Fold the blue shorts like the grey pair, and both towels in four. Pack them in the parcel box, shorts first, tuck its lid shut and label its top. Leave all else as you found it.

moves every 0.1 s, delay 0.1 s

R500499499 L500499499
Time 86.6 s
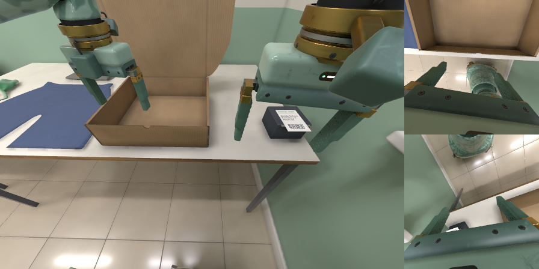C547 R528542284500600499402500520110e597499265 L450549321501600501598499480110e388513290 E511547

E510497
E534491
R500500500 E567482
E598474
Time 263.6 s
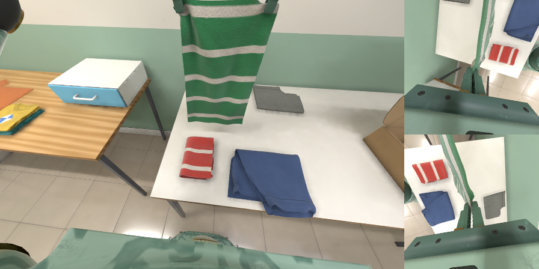C552 R537517357493595530510471595006e576488282 L485517362519594527490529405003e430503305 E506551

hold
hold
hold
hold
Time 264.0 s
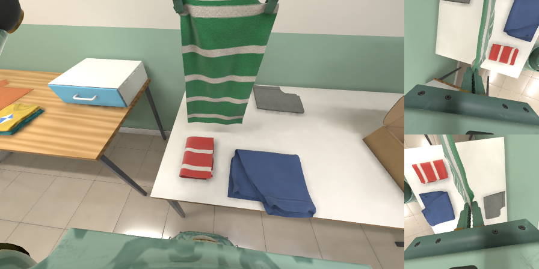C552 R537517357493595530510471595006e576488282 L485517362519594527490529405003e430503305 E506551

hold
hold
hold
hold
hold
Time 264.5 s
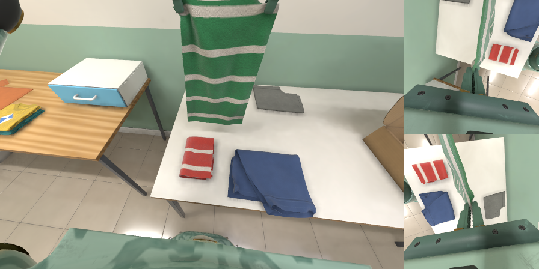C552 R537517357493595530510471595006e576488282 L485517362519594527490529405003e430503305 E506551

hold
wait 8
B499496500
B498491500
B498487500
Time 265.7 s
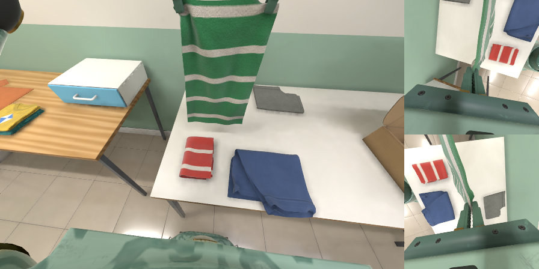C552 R537517357493595529510471595006e576488282 L485517362519594527490529405003e431503305 E506551

B497482500
R501500500 B496477501
B495473501
B494469500
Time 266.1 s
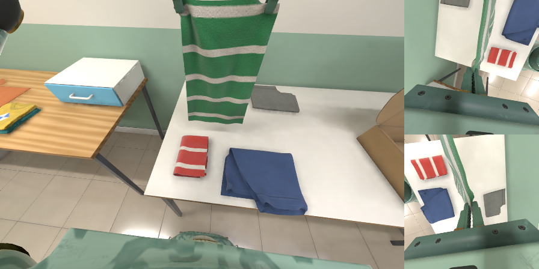C552 R537517357493595529510471595006e576489282 L485517362519594527490529405003e430503305 E506551

B493465500
B493460500
B492457501
B491454501
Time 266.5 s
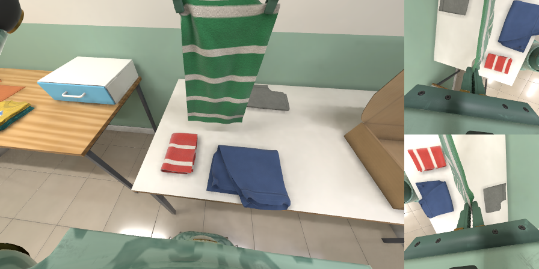C552 R537517358493595530510471595006e576489282 L485517362519594527490529405003e431503305 E506551

B491451500
B491449500
B490446501
B489444501
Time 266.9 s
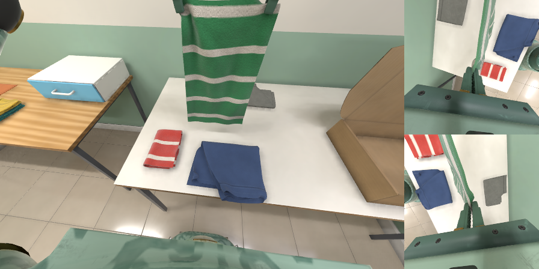C552 R537517358493595530510471595006e576489282 L485517362519594527490529405003e430503305 E506551

B489443501
B489443500
B489443500
B490442501
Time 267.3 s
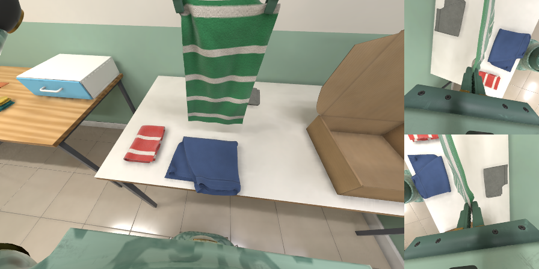C552 R537517358493595530510471595006e576489282 L485517362519594527490530405003e430503305 E506551

B490442501
B489443501
B489445501
B490447500
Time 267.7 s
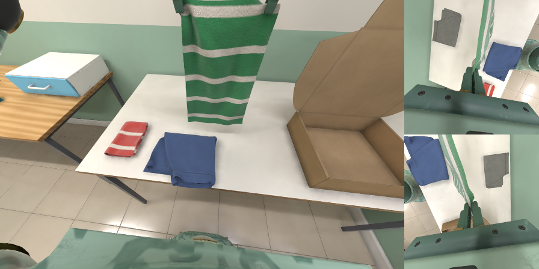C552 R537517358493595530510471595006e575489282 L485517362519594527490529405003e430503305 E506551

B491449500
B491451501
B491453501
B492457500
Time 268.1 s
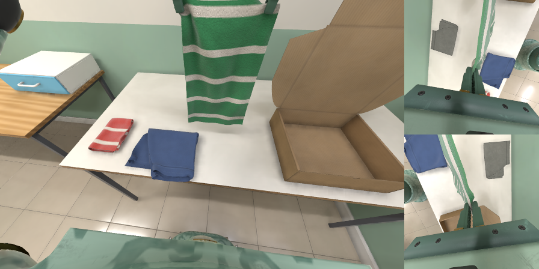C552 R537517358493595530510471595006e575489282 L485517362519594527490529405003e430503305 E506551

B493461500
B493464501
B494468501
B495473500
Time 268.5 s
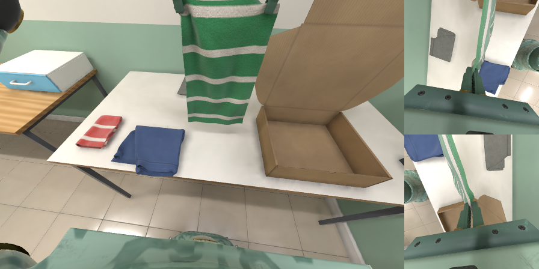C552 R537517358493595530510471595006e576489282 L485517362519594527490529405003e430503305 E506551

B496477500
B497482500
B497487500
B498491500
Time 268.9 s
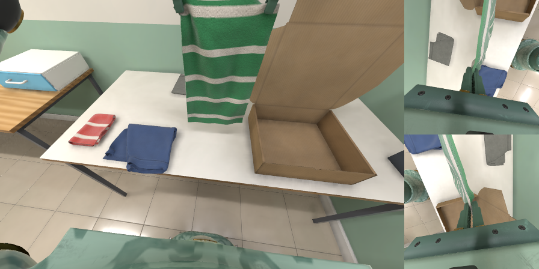C552 R537517358493595530510471595006e575489282 L485517362518594527490529405003e430503305 E506551

hold
hold
hold
hold
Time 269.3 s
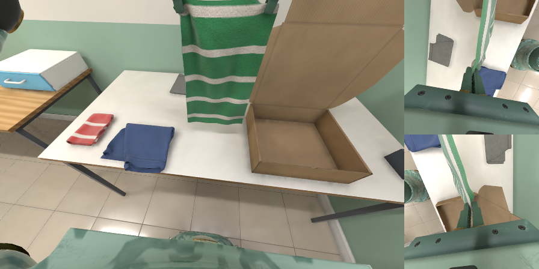C552 R537517358493595530510471595006e575489282 L485517362519594527490529405003e430503305 E506551

hold
hold
hold
hold
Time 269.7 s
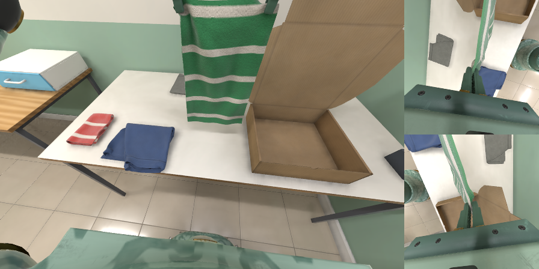C552 R537517358493595530510471595006e576489282 L485517362519594527490529405003e430503305 E506551

E494497
E482491
E475487
E479490
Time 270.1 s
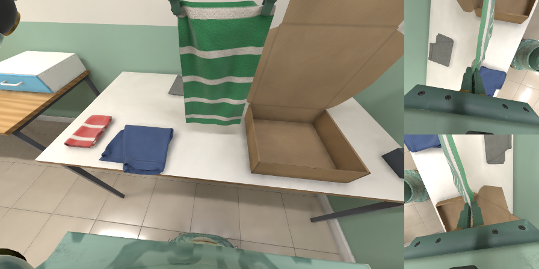C551 R534517358492595529507471595006e574489284 L482517362518594528492529405003e428503303 E504551

hold
hold
hold
hold
